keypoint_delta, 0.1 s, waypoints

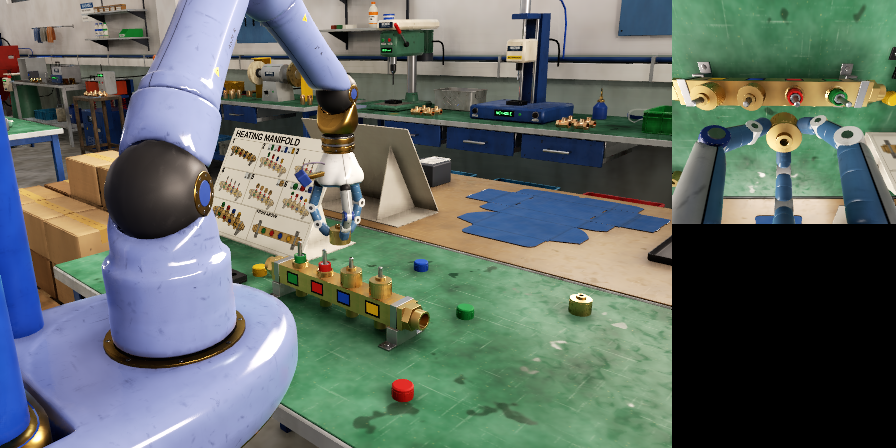R -2 347 1072, 0 100 1, -28 -1 96, 34, tips 0 -25 146, 22 13 146, -21 12 146. Base. Camera 506, -1 30 95, 100 3 0

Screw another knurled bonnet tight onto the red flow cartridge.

R469519494495499513503500485t500511495i483491492m516491492 B500500500
